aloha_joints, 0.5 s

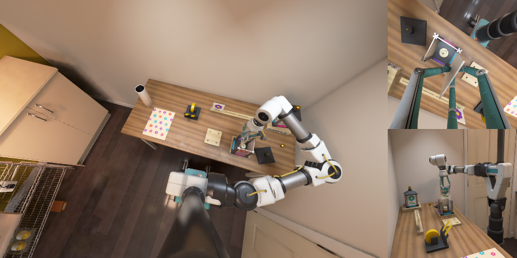R joints 89 68 -71 119 -79 108 147, 363 -267 1073, -8 0 -100, 7 100 -1, 0, tips 0 -9 199, 5 3 199, -4 3 199. Torso joints 371. Base. Camera 53 1 1870, 35 7 -93, 19 -98 -1
[1.557, 1.194, -1.233, 2.079, -1.377, 1.890, 2.558, 0.00, 0.000, -0.009, 0.199, 0.005, 0.003, 0.199, -0.004, 0.003, 0.199, 0.371, 0.000, 0.000, 0.000]

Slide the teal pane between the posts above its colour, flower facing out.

[1.536, 1.193, -1.244, 2.079, -1.382, 1.876, 2.583, 0.00, 0.000, -0.002, 0.196, -0.005, -0.003, 0.195, 0.005, -0.003, 0.195, 0.371, 0.000, 0.000, 0.000]
